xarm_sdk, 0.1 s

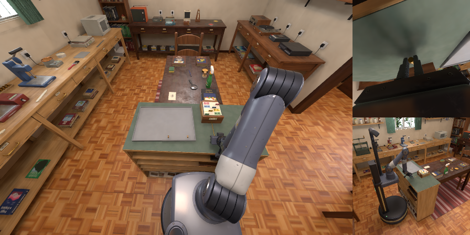R 419 -103 883, 64 1 -77, 0 100 1, 15. Base. Head 1 51. Camera 16 154 1598, 62 1 -78, 2 -100 0
arm.set_servo_cartesian([418.8, -103.3, 882.9, 179.3, 40.0, 179.4])
arm.set_gripper_position(113)
base.move(0.0, 0.0, 0.0)
head.move(1.2, 51.5)

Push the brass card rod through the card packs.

arm.set_servo_cartesian([452.2, -103.3, 883.7, 179.4, 40.1, 179.4])
arm.set_gripper_position(67)
base.move(-0.2, 0.1, 0.0)
head.move(1.1, 51.3)
